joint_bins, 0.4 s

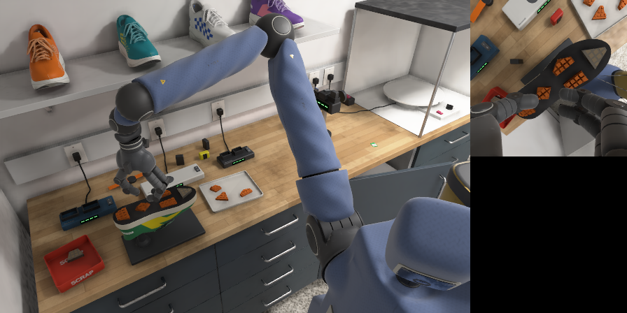R joints -4 136 15 115 -73 43 -24, 568 -495 987, 1 0 -100, -90 43 -1, 32, tips 0 -28 159, 15 26 160, -15 27 160. Torso joints 372. Base. Camera 415 305 1680, -13 -79 -59, -98 19 -4

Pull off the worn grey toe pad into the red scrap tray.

151 126 112 141 126 129 242 54 128 128 128 128 128 128 128 128 128 128 128 128 128
